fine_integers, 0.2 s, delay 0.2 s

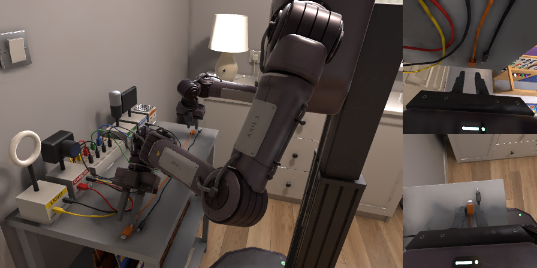R 406 -312 42, 0 -42 -91, -100 0 0, 24. L 415 278 47, 1 71 -71, -100 1 0, 24. Base. Camera 125 759 567, 19 -87 -45, -97 -24 5
40560,-31201,4234,19781,-19855,4378,2368,41543,27820,4704,-17489,17678,7194,2370,0,0,0

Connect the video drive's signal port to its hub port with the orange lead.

40626,-31072,2428,19684,-19938,4343,2368,41458,27845,2675,-17487,17675,7195,2370,9,-1,-3
